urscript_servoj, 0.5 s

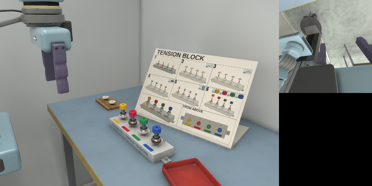R joints 75 9 15 106 -24 77 -81, 251 -364 312, 0 0 -100, 0 -100 0, 72. Torso joints 518. Camera 161 -805 427, 51 79 -34, 84 -54 0
servoj([1.3101, 0.1590, 0.2533, 1.8476, -0.4229, 1.3460, -1.4210])
rq_move(0)
set_torso([0.518])

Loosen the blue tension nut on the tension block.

servoj([1.2595, 0.1758, 0.2343, 1.8527, -0.4144, 1.3183, -1.1646])
rq_move(128)
